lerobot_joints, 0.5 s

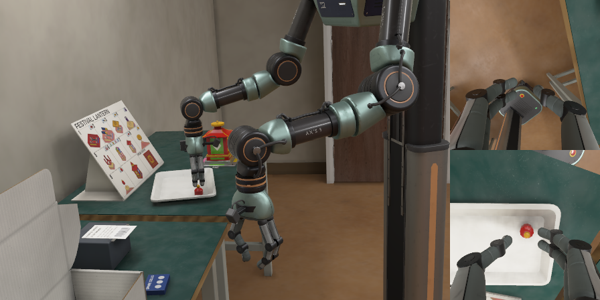R joints 17 3 61 3 -77 -89, 497 -268 57, 0 0 -100, 5 100 0, 41, tips 0 -30 145, 12 29 146, -12 29 147. L joints 10 21 72 20 -83 126, 461 395 94, 1 0 -100, 68 -74 0, 26, tips 0 22 146, 12 -20 146, -12 -20 146. Torso joints 917. Base. Camera 658 1337 583, -15 -95 -26, -98 18 -7
{"right_j1.pos": 17.0, "right_j2.pos": 3.5, "right_j3.pos": 60.7, "right_j4.pos": 3.2, "right_j5.pos": -77.5, "right_j6.pos": -88.7, "right_grip.pos": 33, "right_thumb_x.pos": 0.0, "right_thumb_y.pos": -29.6, "right_thumb_z.pos": 145.1, "right_index_x.pos": 11.5, "right_index_y.pos": 28.5, "right_index_z.pos": 146.1, "right_middle_x.pos": -11.5, "right_middle_y.pos": 28.9, "right_middle_z.pos": 146.8, "left_j1.pos": 9.7, "left_j2.pos": 20.6, "left_j3.pos": 72.2, "left_j4.pos": 20.3, "left_j5.pos": -82.5, "left_j6.pos": 126.5, "left_grip.pos": 20, "left_thumb_x.pos": 0.0, "left_thumb_y.pos": 22.2, "left_thumb_z.pos": 145.6, "left_index_x.pos": 11.5, "left_index_y.pos": -20.5, "left_index_z.pos": 146.5, "left_middle_x.pos": -11.5, "left_middle_y.pos": -20.5, "left_middle_z.pos": 146.5, "t1.pos": 916.9, "forward.pos": 0.0, "left.pos": 0.0, "turn_left.pos": 0.0}

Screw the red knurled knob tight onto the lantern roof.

{"right_j1.pos": 20.1, "right_j2.pos": 3.2, "right_j3.pos": 49.6, "right_j4.pos": 3.0, "right_j5.pos": -69.6, "right_j6.pos": -89.1, "right_grip.pos": 22, "right_thumb_x.pos": 0.0, "right_thumb_y.pos": -21.6, "right_thumb_z.pos": 145.8, "right_index_x.pos": 11.5, "right_index_y.pos": 21.9, "right_index_z.pos": 146.8, "right_middle_x.pos": -11.5, "right_middle_y.pos": 21.3, "right_middle_z.pos": 146.8, "left_j1.pos": 9.7, "left_j2.pos": 20.6, "left_j3.pos": 72.3, "left_j4.pos": 20.3, "left_j5.pos": -82.6, "left_j6.pos": 126.5, "left_grip.pos": 21, "left_thumb_x.pos": 0.0, "left_thumb_y.pos": 22.5, "left_thumb_z.pos": 145.6, "left_index_x.pos": 11.5, "left_index_y.pos": -20.8, "left_index_z.pos": 146.6, "left_middle_x.pos": -11.5, "left_middle_y.pos": -20.8, "left_middle_z.pos": 146.6, "t1.pos": 917.0, "forward.pos": 0.0, "left.pos": 0.0, "turn_left.pos": 0.0}
